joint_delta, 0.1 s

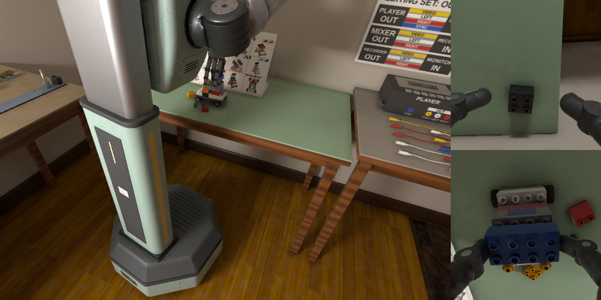R joints 113 14 -107 124 -68 12 8, 378 -22 868, 0 0 -100, -98 -18 0, 57, tips 0 -40 145, 23 89 140, 0 34 146, -23 79 145. L joints 102 43 -126 58 -70 23 19, 625 465 804, 0 -2 -100, -5 100 -2, 60, tips 0 40 137, 23 -103 129, 0 -38 139, -23 -102 129. Torso joints 632. Base. Camera -510 -574 1299, 68 37 -63, 52 -85 7

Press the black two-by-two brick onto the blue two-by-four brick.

R500500501501500500501485t500528493i500499500m500459485r500500500 L453414470355521566467499t500500501i500501500m500500500r500500500 B500500500
